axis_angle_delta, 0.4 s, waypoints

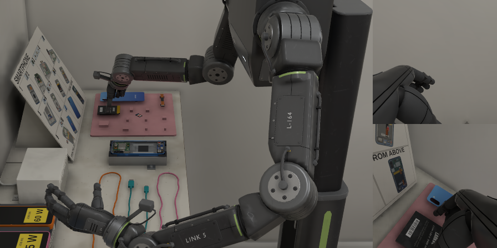R 427 -520 42, 24 -1 -97, -5 -100 0, 42, tips 13 1 105, 13 75 107, 5 37 58, -8 34 51, -18 34 46. L 511 270 249, 30 -94 17, -91 -34 -23, 81, tips 13 10 103, 18 -89 104, 3 -89 105, -11 -90 102, -24 -88 86. Base. Camera 450 1328 971, -13 -87 -48, -99 14 3

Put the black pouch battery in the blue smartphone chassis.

right position: -0.3 0.1 -1.9; rotation: 0.42 -0.01 -0.91 0.6; gripper: 4.3; thumb: 0.0 0.0 0.0; index: 0.0 0.4 -0.1; middle: 0.0 0.0 0.0; ring: 0.0 0.0 0.0; little: 0.1 0.0 0.1
left position: 0.0 0.0 0.0
base: 0.0 0.0 0.0
